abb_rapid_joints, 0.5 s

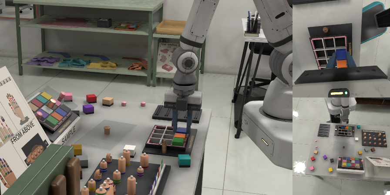R joints 4 23 141 -5 17 112, 387 -27 27, -1 -2 -100, -94 35 0, 30. Torso joints 481. Camera 744 1344 606, -16 -93 -32, -99 16 3
MoveAbsJ [3.7,22.6,140.9,-4.8,17.1,111.6], vmax, fine, tool0;
g_MoveTo 30.4;
Set_torso [481.1];

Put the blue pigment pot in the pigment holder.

MoveAbsJ [4.9,23.3,141.1,0.4,15.6,105.5], vmax, fine, tool0;
g_MoveTo 45.4;
